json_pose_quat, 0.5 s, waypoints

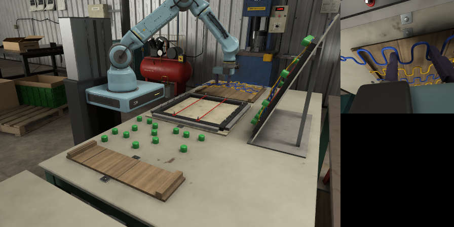R 512 318 76, 0 0 -100, -100 -1 0, 53. Base. Camera 908 -875 375, -50 79 -36, 84 54 0
{"arm": {"position": [0.512, 0.318, 0.076], "rotation": [0.002, -0.710, 0.704, 0.000], "gripper": 0.053}, "base": [0.000, 0.000, 0.000]}

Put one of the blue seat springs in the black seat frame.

{"arm": {"position": [0.513, 0.114, 0.078], "rotation": [0.001, -0.713, 0.701, -0.001], "gripper": 0.044}}
